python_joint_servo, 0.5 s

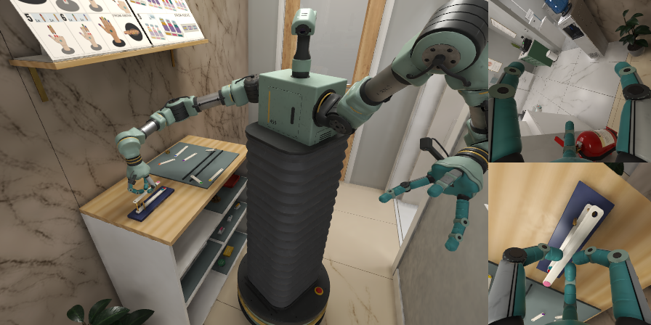R joints 69 44 -80 68 -129 100 -125, 556 -349 76, -7 5 -100, 47 -88 -8, 15, tips 0 -20 133, 10 8 131, -11 8 131. L joints 147 36 85 130 34 131 33, 250 524 392, 90 -13 -41, -26 -92 -30, 142, tips 0 82 147, 71 -41 147, -71 -41 147. Torso joints 497. Base. Camera 761 601 732, -53 -68 -51, -78 63 -1
right.servo_j([1.206, 0.761, -1.390, 1.193, -2.252, 1.739, -2.186])
right.gripper.move(0.015)
right.move_thumb(0.000, -0.020, 0.133)
right.move_index(0.010, 0.008, 0.131)
right.move_middle(-0.011, 0.008, 0.131)
left.servo_j([2.561, 0.622, 1.487, 2.263, 0.599, 2.289, 0.578])
left.gripper.move(0.142)
left.move_thumb(0.000, 0.082, 0.147)
left.move_index(0.071, -0.041, 0.147)
left.move_middle(-0.071, -0.041, 0.147)
torso.move(0.497)
base.move(0.000, 0.000, 0.000)

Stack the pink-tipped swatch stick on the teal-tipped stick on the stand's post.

right.servo_j([1.190, 0.752, -1.389, 1.170, -2.244, 1.722, -2.200])
right.gripper.move(0.011)
right.move_thumb(0.000, -0.017, 0.131)
right.move_index(0.010, 0.006, 0.130)
right.move_middle(-0.011, 0.006, 0.130)
